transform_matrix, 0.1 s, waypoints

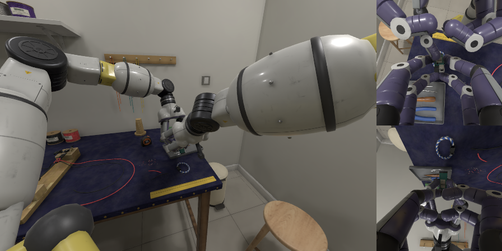R 653 408 170, 48 60 -64, -83 55 -11, 0, tips 0 0 235, 29 18 173, -29 18 173, -29 -18 173. L 663 446 119, -22 -45 -86, -90 44 0, 19, tips 30 22 234, 29 -22 234, -29 -11 230, -29 11 230. Camera 171 52 484, 77 52 -36, 56 -83 0
right matrix: -0.286 -0.829 0.481 0.653 -0.581 0.549 0.601 0.408 -0.762 -0.108 -0.638 0.170; gripper: 0.000; thumb: 0.000 0.000 0.235; index: 0.029 0.018 0.173; middle: -0.029 0.018 0.173; ring: -0.029 -0.018 0.173
left matrix: -0.381 -0.898 -0.219 0.663 -0.776 0.440 -0.451 0.446 0.502 -0.002 -0.865 0.119; gripper: 0.019; thumb: 0.030 0.022 0.234; index: 0.029 -0.022 0.234; middle: -0.029 -0.011 0.230; ring: -0.029 0.011 0.230

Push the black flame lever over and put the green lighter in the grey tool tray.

right matrix: -0.282 -0.828 0.485 0.653 -0.577 0.550 0.604 0.416 -0.767 -0.110 -0.633 0.166; index: 0.029 0.019 0.174
left matrix: -0.382 -0.899 -0.215 0.664 -0.781 0.438 -0.445 0.446 0.494 -0.002 -0.869 0.119; gripper: 0.003; thumb: 0.030 0.012 0.229; index: 0.030 -0.007 0.228; middle: -0.029 -0.007 0.228; ring: -0.029 0.008 0.228
